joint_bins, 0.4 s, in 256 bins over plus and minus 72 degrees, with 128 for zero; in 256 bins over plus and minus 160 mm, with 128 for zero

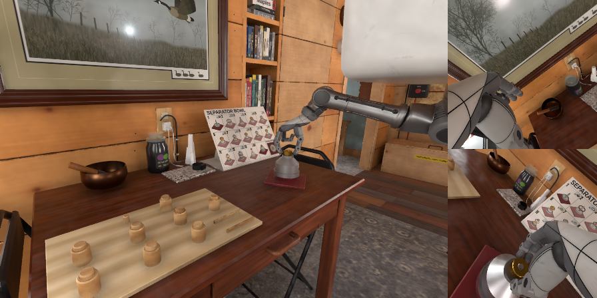R joints -1 45 -6 117 47 -67 -2, 526 -400 125, 0 0 -100, 91 42 0, 37, tips 14 24 134, 25 77 136, 7 78 135, -11 44 71. L joints 81 56 -39 113 70 -105 64, 647 191 603, 0 0 -100, -100 0 0, 104, tips 9 10 133, 25 -112 135, 7 -113 135, -11 -113 131. Torso joints 817. Camera 25 315 351, 76 -60 -25, -62 -79 0

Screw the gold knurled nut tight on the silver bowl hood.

128 128 128 128 128 128 128 82 129 131 128 128 124 128 128 125 128 128 128 128 128 128 128 128 128 128 128 255 128 128 128 128 128 128 128 128 128 128 128 128 128
